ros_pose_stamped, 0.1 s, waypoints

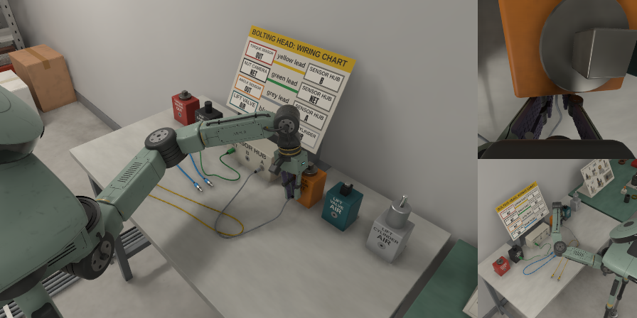R 788 -202 56, 2 -20 -98, -7 -98 20, 12. Base. Camera 92 -593 801, 59 52 -62, 67 -74 1
pose: {position: {x: 0.7880, y: -0.2023, z: 0.0563}, orientation: {x: 0.994, y: -0.032, z: 0.013, w: 0.099}}
gripper: {position: 0.0121}
base: {forward: 0.0000, left: 0.0000, turn_left: 0.000}

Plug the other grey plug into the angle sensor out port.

pose: {position: {x: 0.7880, y: -0.2023, z: 0.0563}, orientation: {x: 0.994, y: -0.035, z: 0.015, w: 0.101}}
gripper: {position: 0.0264}
base: {forward: 0.0000, left: 0.0002, turn_left: 0.000}
